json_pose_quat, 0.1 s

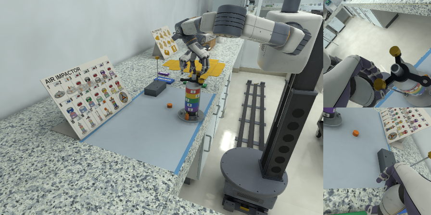R 540 -109 114, 0 0 -100, 66 75 0, 37, tips 15 11 125, 15 82 125, 6 44 74, -10 40 66, -21 39 60. L 443 215 231, 0 0 -100, 91 -42 0, 20, tips 16 -29 124, 24 -64 125, 6 -64 125, -10 -43 56, -22 -42 51. Base. Camera 390 1184 567, 21 -84 -49, -97 -24 0
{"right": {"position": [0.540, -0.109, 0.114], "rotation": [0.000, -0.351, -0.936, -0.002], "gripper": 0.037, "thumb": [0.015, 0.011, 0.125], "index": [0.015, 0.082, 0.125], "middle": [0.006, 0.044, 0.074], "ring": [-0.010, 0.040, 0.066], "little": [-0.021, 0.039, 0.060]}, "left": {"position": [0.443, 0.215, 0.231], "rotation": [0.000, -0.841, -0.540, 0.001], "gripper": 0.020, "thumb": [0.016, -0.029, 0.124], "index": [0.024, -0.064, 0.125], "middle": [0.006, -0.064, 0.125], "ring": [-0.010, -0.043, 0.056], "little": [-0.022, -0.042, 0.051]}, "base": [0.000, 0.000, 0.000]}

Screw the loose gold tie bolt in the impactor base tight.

{"right": {"ring": [-0.010, 0.040, 0.065], "little": [-0.022, 0.039, 0.059]}, "left": {"position": [0.443, 0.215, 0.235], "rotation": [0.000, -0.826, -0.563, 0.002], "gripper": 0.022, "thumb": [0.016, -0.027, 0.124], "index": [0.024, -0.066, 0.125], "middle": [0.006, -0.066, 0.125], "little": [-0.021, -0.041, 0.052]}}
